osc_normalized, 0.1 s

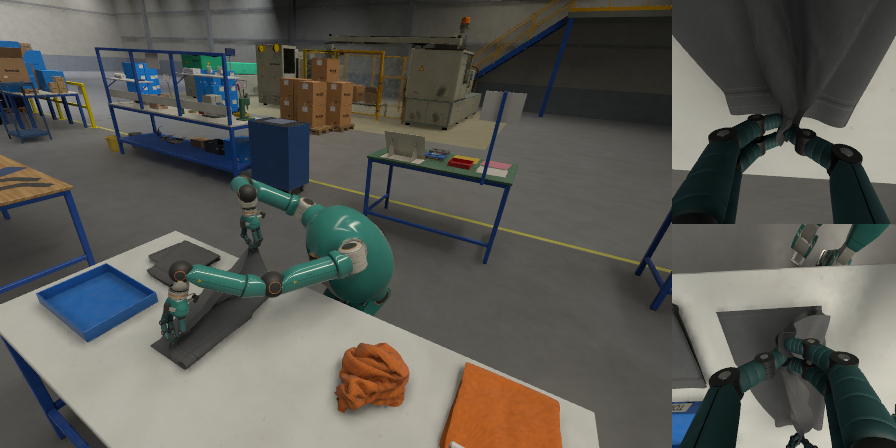R 419 -50 207, 0 0 -100, -52 86 0, 0, tips 0 -5 141, 12 8 144, -12 7 145. L 759 196 71, 27 13 -95, -51 86 -3, 0, tips 0 8 142, 12 -9 144, -12 -8 144. Base. Camera 689 1124 909, -44 -78 -45, -88 48 5

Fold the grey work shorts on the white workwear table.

[0.029, -0.048, -0.045, 0.000, 0.000, 0.000, 1.00, 0.000, 0.000, 0.000, 0.000, 0.000, 0.000, 0.000, 0.000, 0.000, 0.005, -0.003, -0.007, 0.000, 0.000, 0.000, 1.00, 0.000, 0.000, 0.000, 0.000, 0.000, 0.000, 0.000, 0.000, 0.000, 0.000, 0.000, 0.000]
